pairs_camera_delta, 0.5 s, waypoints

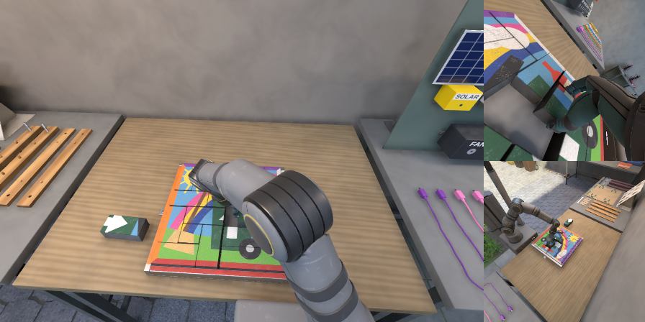R 18 164 701, 0 70 71, 100 6 -6, 53, tips 13 6 104, 18 72 105, 3 72 105. Base. Camera 669, 0 -70 -71

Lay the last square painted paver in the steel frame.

position x=+0 y=+13 z=+13 rotation rx=+0.0 ry=+0.4 rz=-0.4 grip=-13 thumb thumb_x=+0 thumb_y=-1 thumb_z=+0 index index_x=+0 index_y=+1 index_z=+0 middle middle_x=+0 middle_y=+1 middle_z=+0 | base forward=+0 left=+0 turn_left=+0.0
